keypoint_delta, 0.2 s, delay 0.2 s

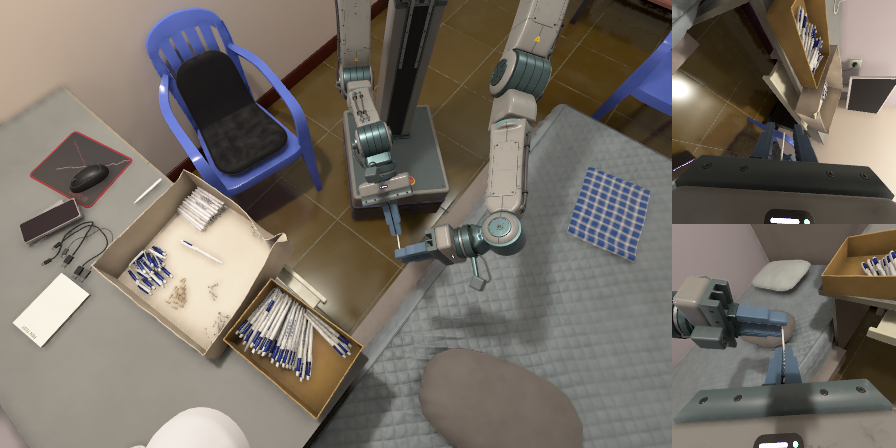R 130 721 302, 26 57 -78, -94 34 -7, 2. L 144 726 240, -83 56 -2, -56 -83 2, 26. Camera 850, -1 92 40, 100 1 0

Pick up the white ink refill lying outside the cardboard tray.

R500501500496501499504498500 L500498501
